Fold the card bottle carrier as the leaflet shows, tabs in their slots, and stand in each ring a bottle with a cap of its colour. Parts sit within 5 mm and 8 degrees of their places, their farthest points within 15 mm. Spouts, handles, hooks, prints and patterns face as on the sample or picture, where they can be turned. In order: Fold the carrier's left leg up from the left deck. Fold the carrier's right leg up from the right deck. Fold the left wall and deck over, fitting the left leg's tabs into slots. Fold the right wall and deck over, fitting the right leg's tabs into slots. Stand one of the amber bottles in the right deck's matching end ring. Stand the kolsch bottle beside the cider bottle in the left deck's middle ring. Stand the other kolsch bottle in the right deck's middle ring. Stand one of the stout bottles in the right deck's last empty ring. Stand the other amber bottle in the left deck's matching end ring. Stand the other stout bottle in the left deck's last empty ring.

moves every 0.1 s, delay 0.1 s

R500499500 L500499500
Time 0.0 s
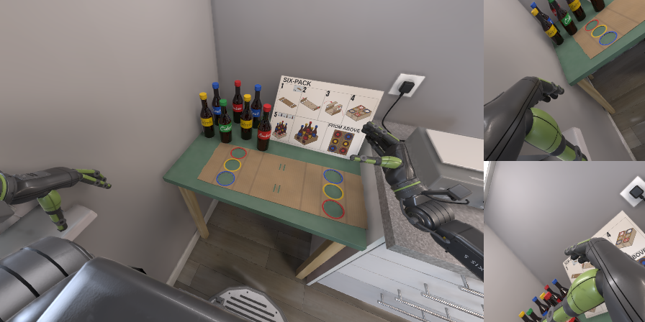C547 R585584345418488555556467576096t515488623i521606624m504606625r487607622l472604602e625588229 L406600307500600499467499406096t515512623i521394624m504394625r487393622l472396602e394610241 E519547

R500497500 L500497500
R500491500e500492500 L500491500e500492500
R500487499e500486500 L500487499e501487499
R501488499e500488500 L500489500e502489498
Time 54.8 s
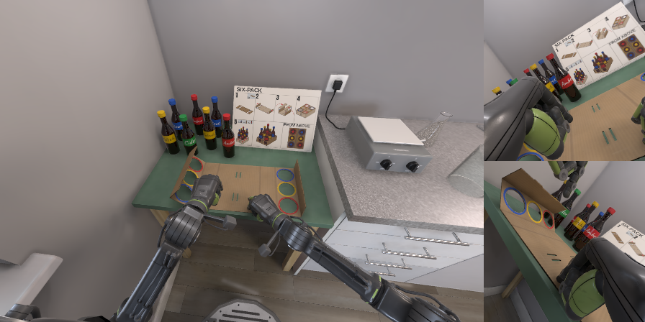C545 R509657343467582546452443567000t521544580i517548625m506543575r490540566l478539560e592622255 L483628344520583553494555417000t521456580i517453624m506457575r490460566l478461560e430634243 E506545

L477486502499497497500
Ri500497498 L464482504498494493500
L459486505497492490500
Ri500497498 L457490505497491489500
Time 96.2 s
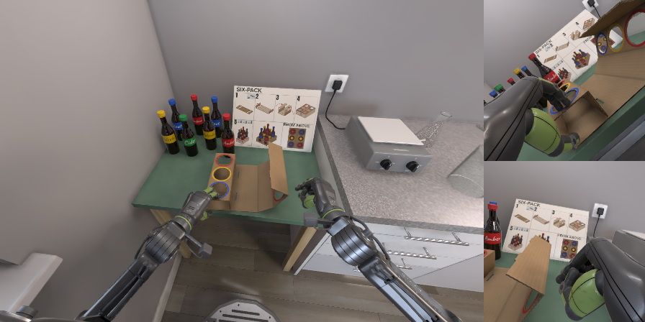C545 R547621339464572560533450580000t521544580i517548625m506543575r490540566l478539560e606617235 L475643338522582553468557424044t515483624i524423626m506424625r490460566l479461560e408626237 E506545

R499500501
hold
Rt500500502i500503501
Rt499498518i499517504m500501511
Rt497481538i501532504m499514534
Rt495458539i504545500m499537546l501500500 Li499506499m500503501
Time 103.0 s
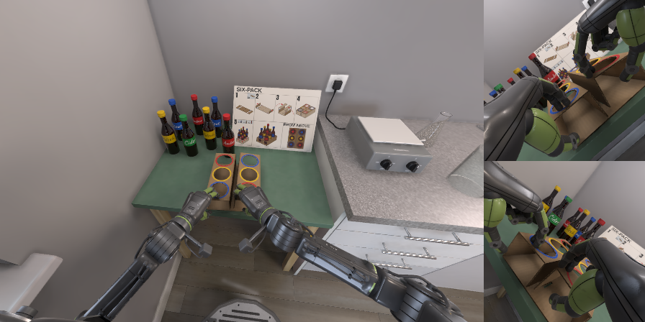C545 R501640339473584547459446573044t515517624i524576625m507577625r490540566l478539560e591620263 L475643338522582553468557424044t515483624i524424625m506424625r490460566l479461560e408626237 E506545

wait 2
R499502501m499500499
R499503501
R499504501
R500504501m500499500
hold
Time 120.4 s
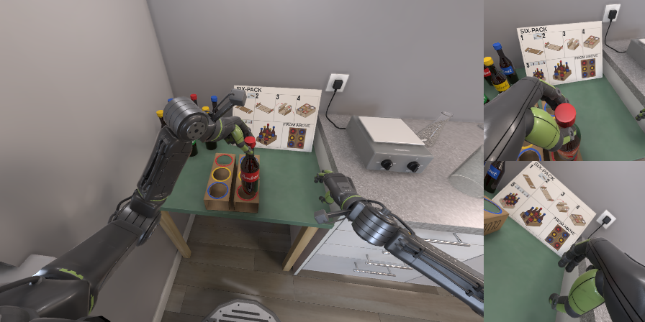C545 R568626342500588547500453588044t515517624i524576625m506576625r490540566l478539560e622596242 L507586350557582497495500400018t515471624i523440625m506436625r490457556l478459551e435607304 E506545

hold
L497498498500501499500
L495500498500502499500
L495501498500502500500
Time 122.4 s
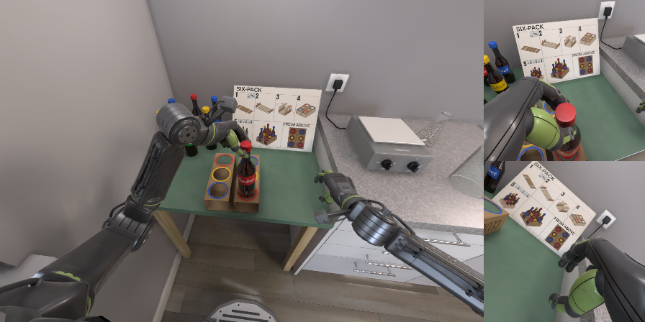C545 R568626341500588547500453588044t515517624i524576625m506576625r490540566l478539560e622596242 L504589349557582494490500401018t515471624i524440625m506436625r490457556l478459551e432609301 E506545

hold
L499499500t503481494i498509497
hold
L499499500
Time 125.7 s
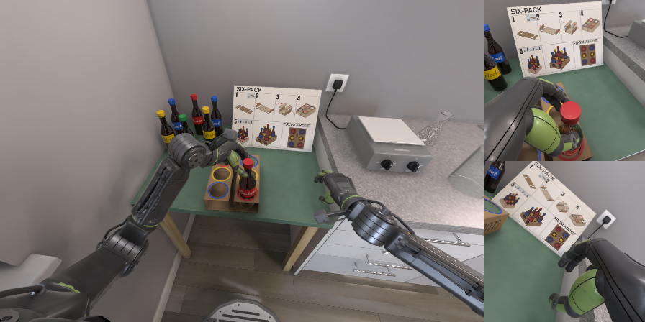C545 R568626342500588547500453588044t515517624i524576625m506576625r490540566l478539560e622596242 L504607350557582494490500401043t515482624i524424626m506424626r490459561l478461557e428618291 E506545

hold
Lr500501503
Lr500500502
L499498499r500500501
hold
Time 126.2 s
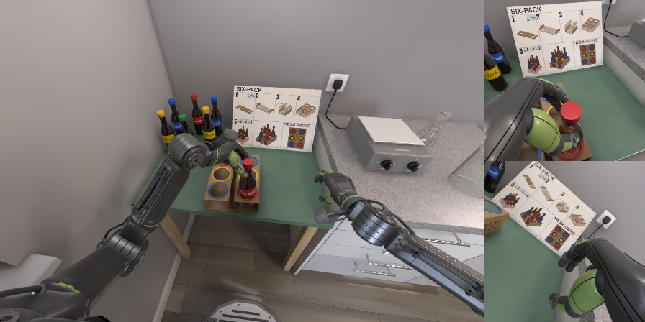C545 R568626342500588547500453588044t515517624i524576625m506576625r490540566l478539560e622596242 L504607350557582494490500401042t515482624i524424626m506424626r490460566l479461559e428618291 E506545

hold
hold
L497491499
L495482499t500501500
L493474500
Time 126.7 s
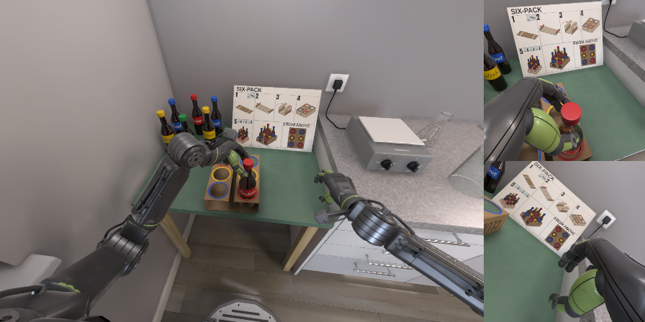C545 R568626342500588547500453588044t515517624i524576625m506576625r490540566l478539560e622596242 L504606350557582494490500401042t515482624i524424626m506424626r490460566l479461559e428617291 E506545

L490469501500499500500
L484473506500495499500
L477482513501491499500
L470490519501487498500
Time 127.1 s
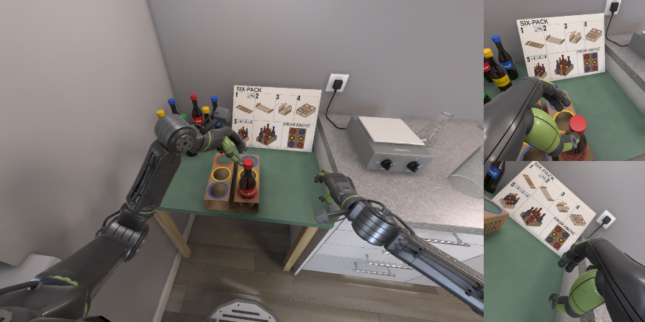C545 R568626342500588547500453588044t515517624i524576625m506576625r490540566l478539560e622596242 L498594352558581497495500400043t515482624i524424626m506424626r490460566l479461559e427611298 E506545

L466495523501484498500
L465498524501483498500
L465498524502483498500
L465498524502482498500e489498497
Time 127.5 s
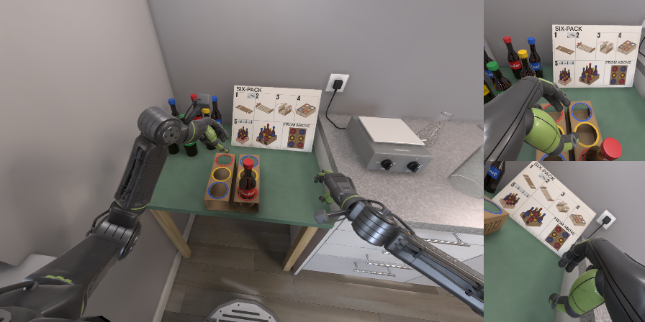C545 R568626342500588547500453588044t515517624i524576625m506576625r490540566l478539560e622596242 L486592362559580510515501401043t515482624i524424626m506424626r490460566l479461559e424611297 E506545

L466498524502482498500
L466498524502483497500
L466498524501483497500
L466498524501482498500
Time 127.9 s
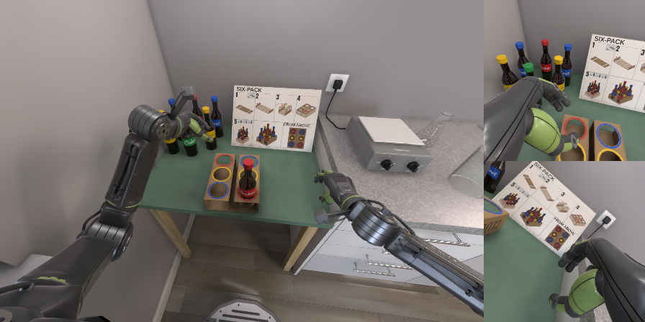C545 R568626342500588547500453588044t515517624i524576625m506576625r490540566l478539560e622596242 L469591376557576530544503410043t515482624i524424626m506424626r490460566l479461559e420610296 E506545

L466497524502482498500
L467497524502483498500
L467498524501483498500
L467498524501482498500
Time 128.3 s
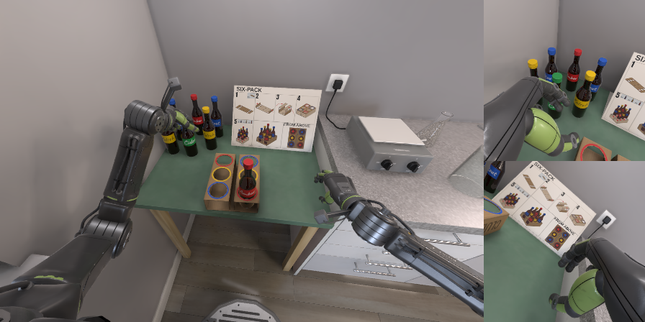C545 R568626342500588547500453588044t515517624i524576625m506576625r490540566l478539560e622596242 L454590388549574546566502425043t515482624i524424626m506424626r490460566l479461559e420608298 E506545

L467498524502483498500
L467499524502485498500
L467499525501486498500e500488510
L467501525501488499500e498487510
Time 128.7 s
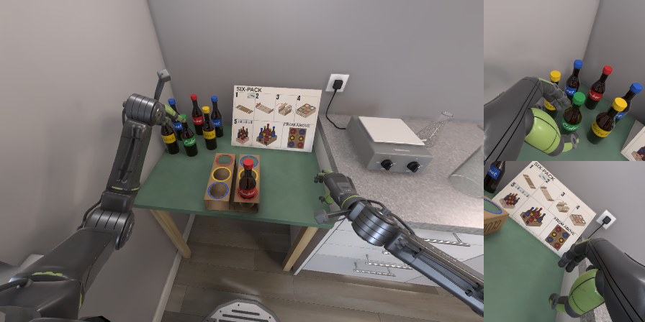C545 R568626342500588547500453588044t515517624i524576625m506576625r490540566l478539560e622596242 L441590398540572557581501441043t515482624i524424626m506424626r490460566l479461559e421606301 E506545

L467502524501491499500
L467504524501495499500
L467505524501497500500
L467506524
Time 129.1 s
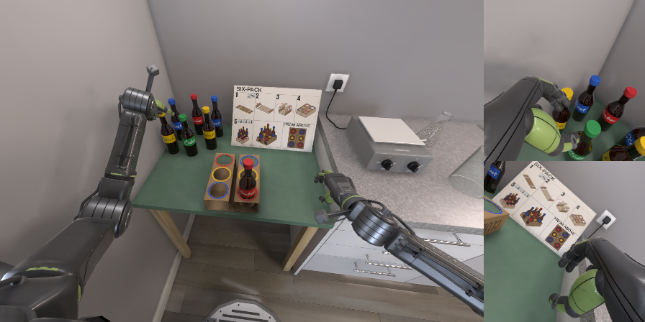C545 R568626341500588547500453588044t515517624i524576625m506576625r490540566l478539560e622596242 L427591410533571562588500453043t515482624i524424626m506424626r490460566l479461559e420600305 E506545

L469506523
L476505518
L484502511
L492500504
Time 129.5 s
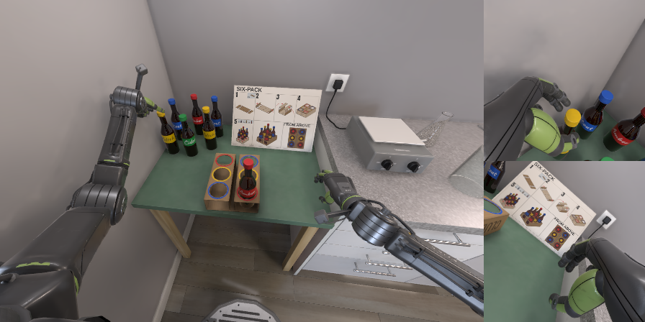C545 R568626341500588547500453588044t515517624i524576625m506576625r490540566l478539560e622596242 L413595421533571563589500454043t515482624i524424626m506424626r490460566l479461559e419592309 E506545

L497499500m501499500
hold
Lm501497500
L499500500
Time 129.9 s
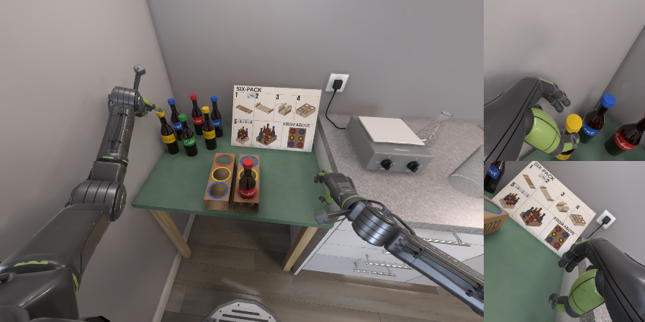C545 R567626341500588547500453588044t515517624i524576625m506576625r490540566l478539560e622596242 L412595423532571563589500454042t515482624i524424626m506426625r490460566l479461559e419591309 E506545

L500504503m500496500
L501510506t500499500i500501500m499500500
L502518507t500494499i500503499m499503499r500500499
L502524506t501489499i500506499m500506499r500500497l500499498
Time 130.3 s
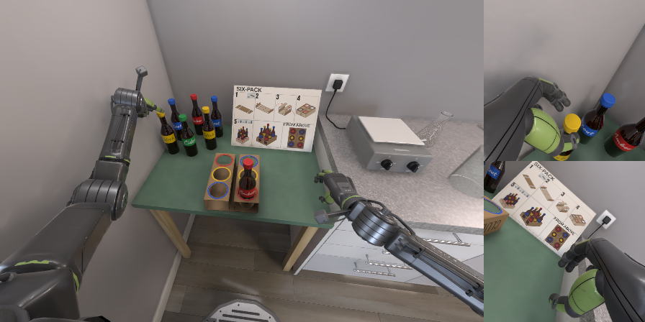C545 R568626342500588547500453588044t515517624i524576625m506576625r490540566l478539560e622596242 L412598425532571563589501454042t515482624i524425626m506425625r490460566l479461559e421591310 E506545

L503523504t501484497i499508499m500509498l501500497
L503518502t501483497i499509499m500509498r500500497l501500497
L502509500t501486496i499509498m500508498r500500497l501499498
Li499511498m500506499r500500497l500500498
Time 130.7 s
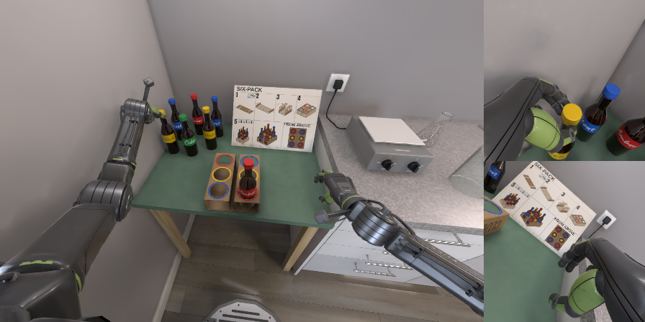C545 R568626341500588547500453588044t515517624i524576625m506576625r490540566l478539560e622596242 L413607427532570563589501454022t516469623i523430625m506434623r490460563l479461556e422593310 E506545

L500501500t500490497i499511498m500507498r500500497l500500498
Lt499489497r500500497l500500498
Lt499487497m500507498l500499498
Lr500499498l500499498
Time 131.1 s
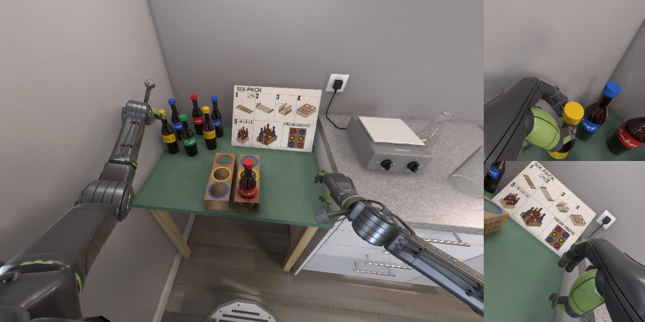C545 R568626342500588547500453588044t515517624i524576625m506576625r490540566l478539560e622596242 L413607427532570563589501454019t517469623i523433625m506436623r490460559l479460554e423593310 E506545

Lm499507498
hold
Lt499486496r500499499l500499499
hold
hold
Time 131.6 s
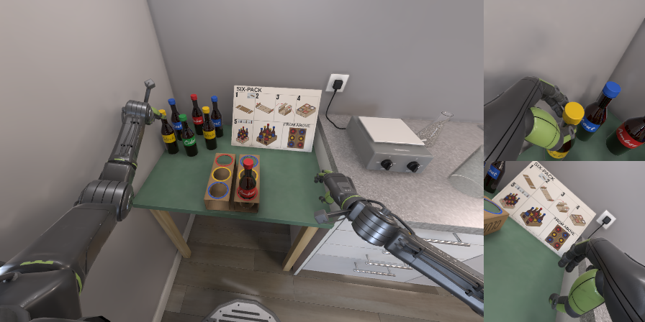C545 R568626342500588547500453588044t515517624i524576625m506576625r490540566l478539560e622596242 L413607427532570563589501454019t517468623i523433625m506436624r490459557l478459551e423592310 E506545

Lr499499499
hold
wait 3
L500498499
L500493499
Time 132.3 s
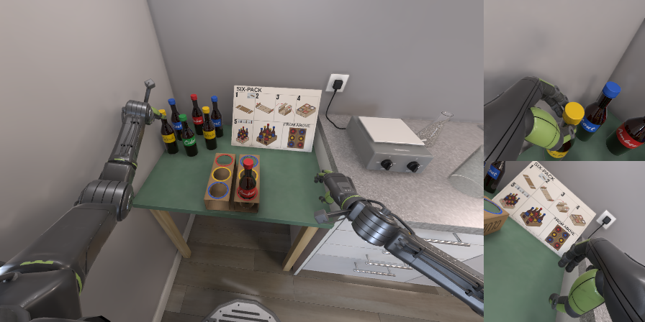C545 R568626342500588547500453588044t515517624i524576625m506576625r490540566l478539560e622596242 L413607427532570563589501454018t517468623i523434625m506436624r490458556l478458551e423592310 E506545

L500484499
L500473499
L500461498
L501457495e496483506
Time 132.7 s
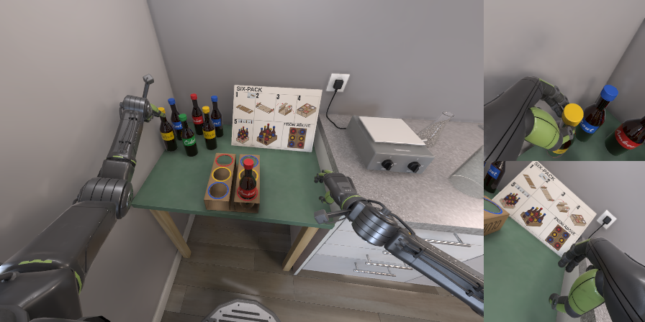C545 R568626341500588547500453588044t515517624i524576625m506576625r490540566l478539560e622596241 L414602427532571563589500454018t513469623i523434625m505436624r490458556l478458551e423590310 E506545

L503460490
L505470483
L509482472500501500500t503486496i500508498m500508497r500499500
L514491463
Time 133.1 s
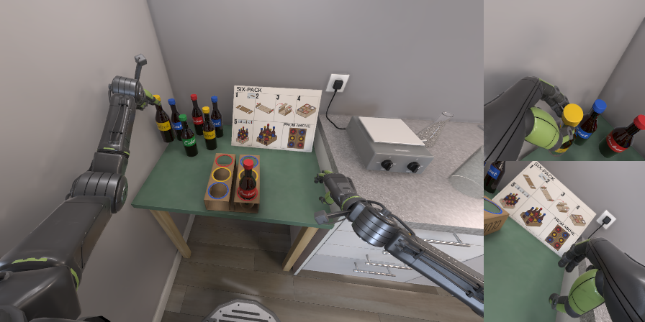C545 R568626341500588547500453588044t515517624i524576625m506576625r490540566l478539560e622596242 L415588423532571563589500454018t513469623i523434625m505436624r490458556l478458551e420588311 E506545

L520496461500501500500
L525497463500502500500
L532497468
L537498473500502500500t504486495e507515493
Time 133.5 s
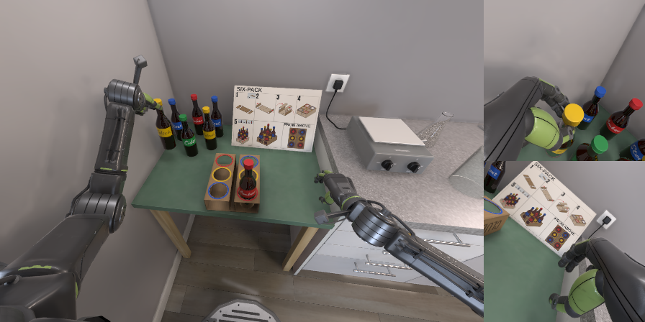C545 R568626341500588547500453588044t515517624i524576625m506576625r490540566l478539560e622596242 L425586406533571562588500452018t514469623i523434625m506436624r490457556l478458551e419600303 E506545

L541499475e510513495
L541499475e513512496
L541498475500502500500e516510498
L541498476e517509499
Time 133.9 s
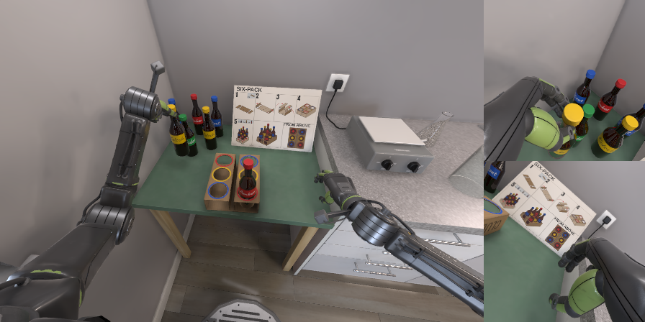C545 R568626341500588547500453588044t515517624i524576625m506576625r490540566l478539560e622596242 L442586395534571562587500451018t515469623i523434625m506437624r490457556l478458551e424606301 E506545

L541498476e518508500
L540497476500501500500e519507500
L540498476500502500500e520506500
L539498476e520505500
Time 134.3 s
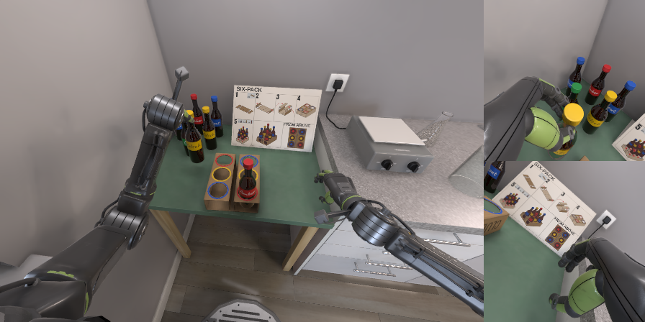C545 R568626341500588547500453588044t515517624i524576625m506576625r490540566l478539560e622596242 L457586385535571561586500450018t515469623i523434625m506437624r490457556l478458551e430608301 E506545

L537498477500502500500e520504500
L534497479e520503500
L528498482e517502500
L521498486500501499500e513501501
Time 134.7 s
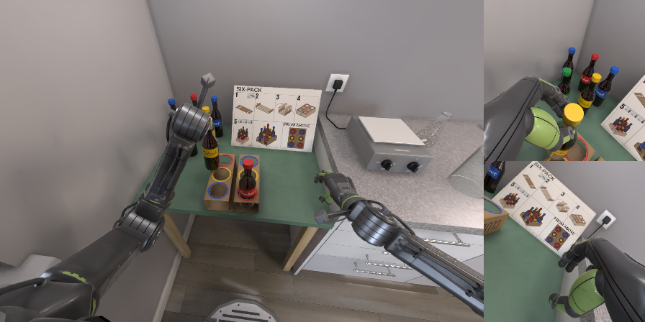C545 R568626341500588547500453588044t515517624i524576625m506576625r490540566l478539560e622596242 L474586376537571560585501447018t515469623i523434625m506437624r490457556l478458551e439610301 E506545

L513498491
L507497494t504486496m500508496
L502497496
hold
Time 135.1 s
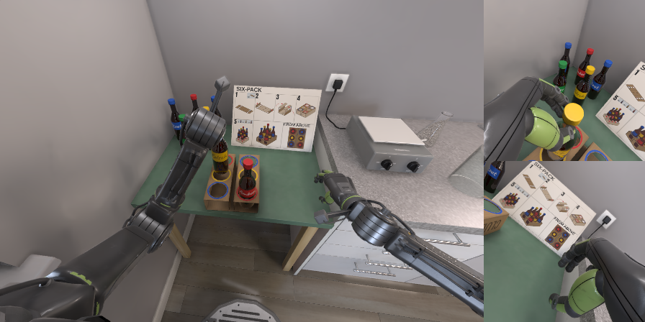C545 R567626341500588547500453588044t515517624i524576625m506576625r490540566l478539560e622596242 L481586371538570560585500447018t515469623i523434625m506437624r490457556l478458551e443610301 E506545

hold
L499498499
hold
L498499497
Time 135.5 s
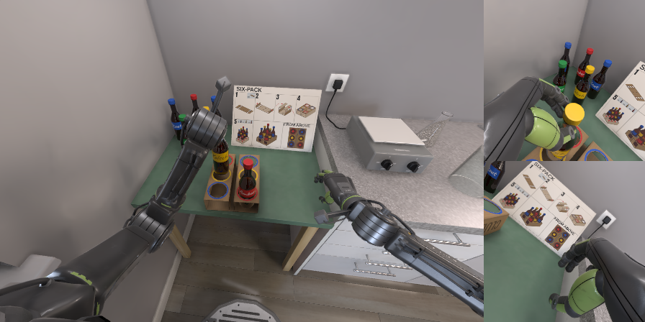C545 R568626341500588547500453588044t515517624i524576625m506576625r490540566l478539560e622596242 L482586371538571560585500447019t516470623i523435625m506438624r490457556l478458551e443611301 E506545

L498500495
L497500495
L497499495
L497500495
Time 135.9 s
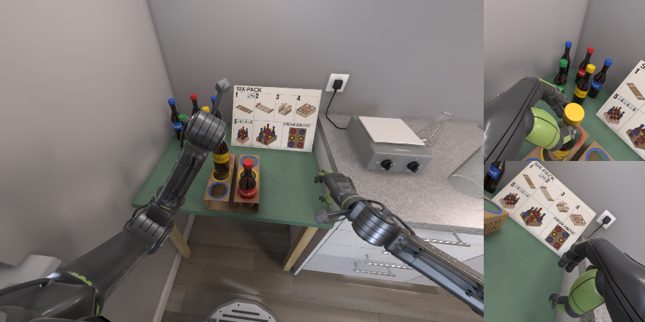C545 R568626341500588547500453588044t515517624i524576625m506576625r490540566l478539560e622596242 L481587370538571560585500447018t516470623i523435625m506438624r490457556l478458551e443611300 E506545

L497500495
L497500495
L497500495
hold
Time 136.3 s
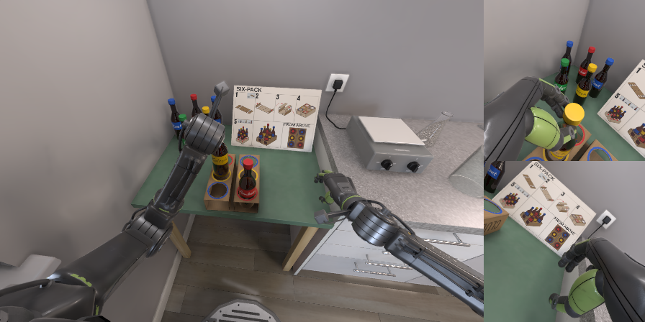C545 R568626341500588547500453588044t515517624i524576625m506576625r490540566l478539560e622596242 L480588369538571560585500447018t516470623i523435625m506438623r490457556l478458551e442612299 E506545

L499498498t501485495i499508497m500507497
hold
hold
L499498499
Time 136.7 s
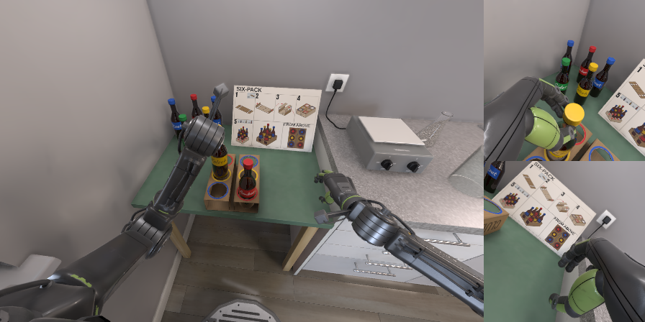C545 R568626341500588547500453588044t515517624i524576625m506576625r490540566l478539560e622596242 L480588368538571560585500447018t516470623i523435625m506438624r490457556l478458551e442613299 E506545

L500499499
hold
L500500498
L499502498
